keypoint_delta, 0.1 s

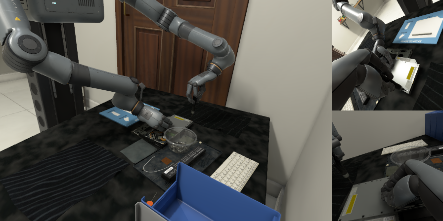R 40 427 751, 64 63 45, 58 -1 -82, 0, tips 17 38 122, 24 50 125, 6 44 71, -13 40 63. L 151 334 814, -2 100 -7, 93 4 37, 7, tips 16 -34 123, 24 -57 124, 6 -59 124, -14 -43 56. Base. Camera 960, 3 44 90, 100 -7 0

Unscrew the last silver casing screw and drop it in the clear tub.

R500502500499501499499501499t498501500i500502500m500500501r500500500 L505500500486500489498501512t505465483i499519492m500520488r500500500 B500500500
